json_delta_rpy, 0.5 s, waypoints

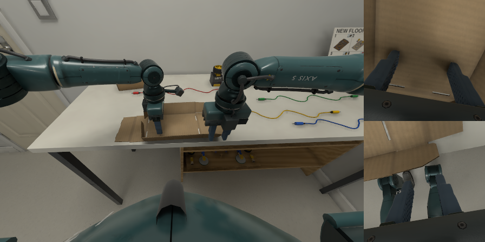R 360 -133 911, 0 1 -100, 2 -100 -1, 33. L 474 63 864, 1 -1 -100, -100 -2 -1, 70. Base. Camera 110 -5 1226, 72 -4 -69, -6 -100 0

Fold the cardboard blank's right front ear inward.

{"right": {"position": {"x": 42.0, "y": 3.8, "z": -36.9}, "rotation": {"roll": -0.5, "pitch": 0.5, "yaw": 0.0}, "grip": 0.00}, "left": {"position": {"x": 0.0, "y": 0.0, "z": -12.0}, "rotation": {"roll": 0.1, "pitch": 0.0, "yaw": 0.0}}, "base": {"forward": -0.1, "left": 0.2, "turn_left": 0.0}}
